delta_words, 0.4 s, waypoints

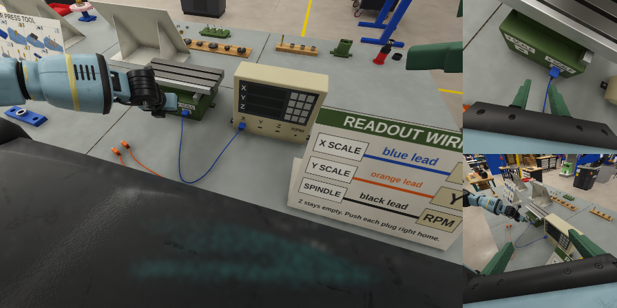R 224 83 220, -55 44 71, 73 -16 66, 110. L -223 471 540, 1 83 55, 100 1 -3, 36. Base. Head 17 54. Camera 575, 0 80 59, 100 0 0

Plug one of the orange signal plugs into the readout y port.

R right 0 L left 67 up 8 near 62 tipnear 2 ccw 24 tipright 1 close 8 B500500500
